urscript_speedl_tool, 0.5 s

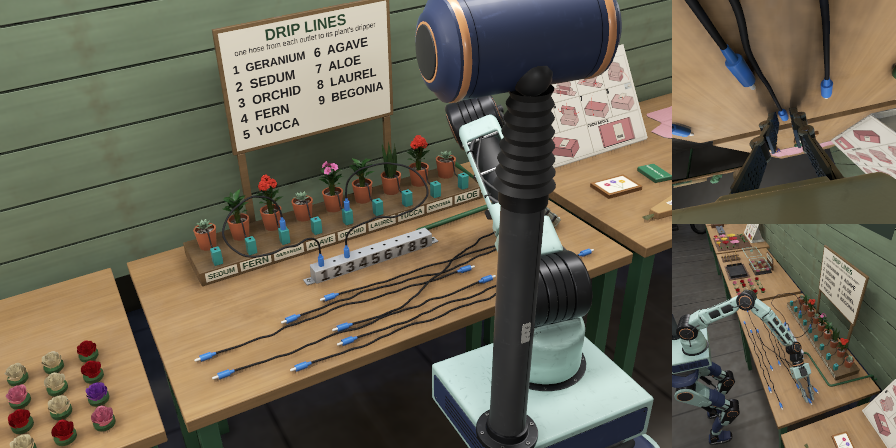R 473 960 1549, 62 71 35, -49 -1 87, 22. Base. Camera 984, -4 52 85, 100 8 0

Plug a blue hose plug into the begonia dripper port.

speedl(in_tool([0.000, 0.001, -0.001, 0.00, 0.00, 0.00]), a=5)
rq_move(255)
set_base([0.000, 0.000, 0.000])
